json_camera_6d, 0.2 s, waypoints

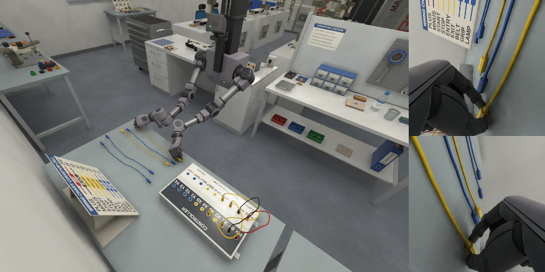R -501 -78 1383, -62 20 76, -72 24 -65, 5, tips 13 33 124, 22 62 126, 5 43 75, -11 40 66, -27 38 59. L -160 148 1174, 43 89 12, 54 -37 76, 3, tips 13 -32 125, 21 -58 126, 5 -44 74, -11 -40 66, -27 -37 60. Base. Camera 936, 6 -73 -68
{"right": {"position": [-0.501, -0.078, 1.383], "rotation": [0.315, 0.949, 0.006, -0.722, 0.244, -0.647], "gripper": 0.005, "thumb": [0.013, 0.033, 0.124], "index": [0.022, 0.062, 0.126], "middle": [0.005, 0.043, 0.075], "ring": [-0.011, 0.040, 0.066], "little": [-0.027, 0.038, 0.059]}, "left": {"position": [-0.160, 0.148, 1.174], "rotation": [-0.721, 0.263, 0.642, 0.541, -0.365, 0.757], "gripper": 0.003, "thumb": [0.013, -0.032, 0.125], "index": [0.021, -0.058, 0.126], "middle": [0.005, -0.044, 0.074], "ring": [-0.011, -0.040, 0.066], "little": [-0.027, -0.037, 0.060]}, "base": [0.000, 0.000, 0.000]}

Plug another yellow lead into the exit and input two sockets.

{"right": {"position": [-0.502, -0.077, 1.384], "rotation": [0.316, 0.949, 0.005, -0.722, 0.244, -0.648], "gripper": 0.000, "thumb": [0.015, 0.038, 0.124], "index": [0.021, 0.055, 0.126], "middle": [0.005, 0.043, 0.075], "ring": [-0.012, 0.040, 0.066], "little": [-0.027, 0.038, 0.059]}, "left": {"position": [-0.159, 0.149, 1.175], "rotation": [-0.722, 0.261, 0.641, 0.541, -0.365, 0.758], "gripper": 0.000, "thumb": [0.016, -0.035, 0.124], "index": [0.021, -0.056, 0.125], "middle": [0.005, -0.044, 0.073], "ring": [-0.011, -0.040, 0.065], "little": [-0.027, -0.037, 0.059]}, "base": [0.000, 0.000, 0.000]}
